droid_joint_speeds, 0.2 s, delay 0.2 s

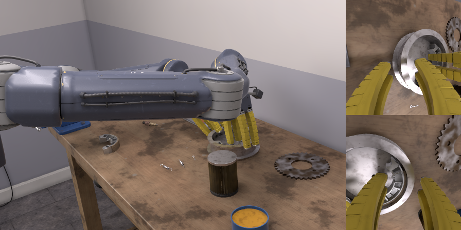R joints 76 43 -84 75 -144 116 18, 664 -416 43, -8 -19 -98, -42 -88 21, 63. L joints 68 -19 -60 33 -133 72 3, 715 -295 44, 14 -56 -82, -35 -80 49, 46. Camera -330 -960 616, 72 58 -38, 59 -80 -10

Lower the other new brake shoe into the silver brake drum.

[0.14, -0.05, -0.05, 0.48, 0.03, 0.19, 0.09, 0.55, 0.06, 0.63, -0.27, 1.15, -0.17, 0.32, 0.19, 0.60]
